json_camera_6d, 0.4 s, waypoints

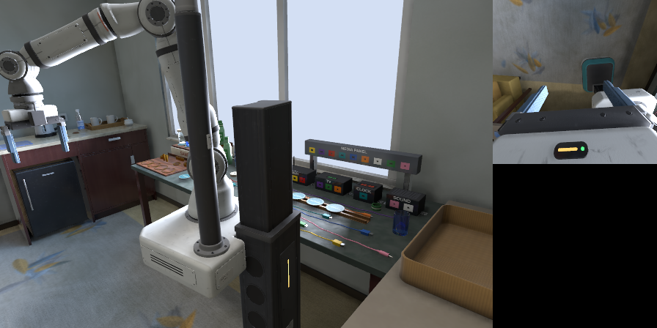R -554 -31 816, 6 95 30, 59 -28 76, 110. Base. Camera 615, -6 -95 -30
{"arm": {"position": [-0.554, -0.031, 0.816], "rotation": [-0.806, -0.134, 0.577, 0.589, -0.276, 0.759], "gripper": 0.110}, "base": [0.000, 0.000, 0.000]}

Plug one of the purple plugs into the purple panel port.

{"arm": {"position": [-0.554, -0.032, 0.817], "rotation": [-0.806, -0.134, 0.576, 0.589, -0.275, 0.760], "gripper": 0.110}, "base": [0.002, 0.001, -0.192]}
